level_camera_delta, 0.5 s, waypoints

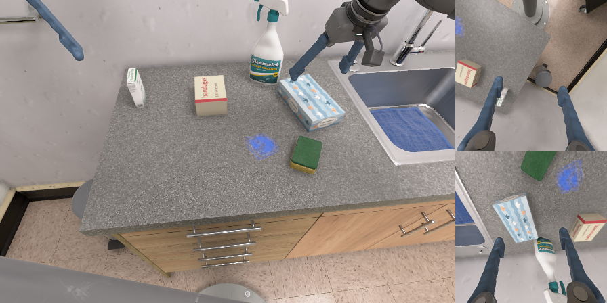R 229 333 507, -11 93 34, -97 -2 -25, 124. L -321 208 344, 0 100 0, -91 0 -43, 124. Camera 509, 0 80 60, 100 0 0

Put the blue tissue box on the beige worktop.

R522586575518490503500 L500500500
